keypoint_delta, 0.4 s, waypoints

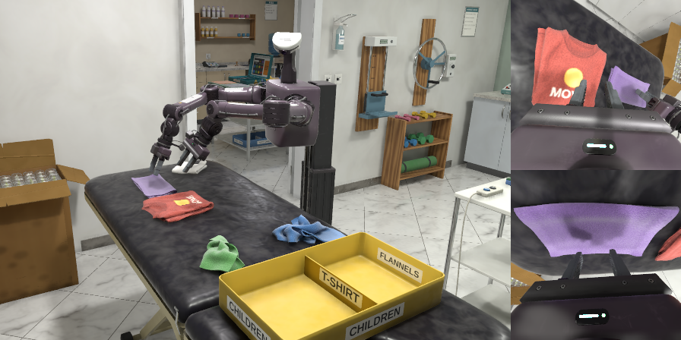R -454 662 2003, -36 91 -21, 54 1 -84, 50. L -284 566 1780, -57 82 -1, -61 -42 68, 34. Base. Camera 1576, 0 31 95, 100 -2 0

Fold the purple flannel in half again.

R503501496502501505497500502 L502499500500501496504502500 B500500500
